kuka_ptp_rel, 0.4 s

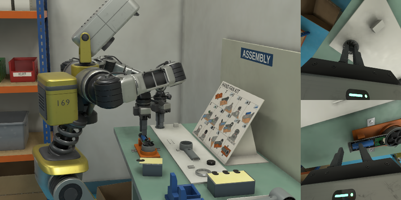R joints 97 -12 -110 83 -80 70 -73, 346 135 66, 0 1 -100, -26 -97 -1, 47. L joints 91 44 -113 73 -83 69 -138, 527 312 25, 1 0 -100, 26 -97 0, 14. Torso joints 367. Base. Camera -391 -1391 604, 44 87 -23, 89 -45 1

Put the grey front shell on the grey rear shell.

R: PTP_REL {A1 2.77, A2 5.26, A3 -0.72, A4 1.37, A5 2.92, A6 -0.12, A7 15.75}
R: GRIP(72.0)
L: PTP_REL {A1 -0.16, A2 -0.06, A3 -0.02, A4 -0.12, A5 -0.02, A6 -0.15, A7 -0.05}
L: GRIP(9.0)
SET_torso({t1 1.3})
